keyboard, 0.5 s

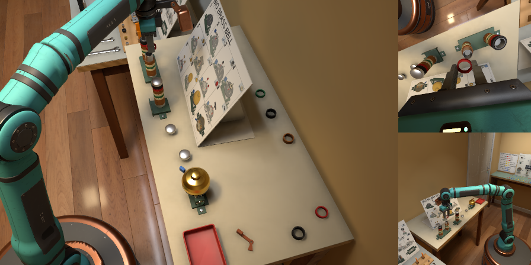R -163 796 934, 1 100 0, -15 0 99, 33. Camera 959, 0 81 58, 100 0 0

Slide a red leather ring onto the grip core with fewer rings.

> a6 f12 w5 q1 x33
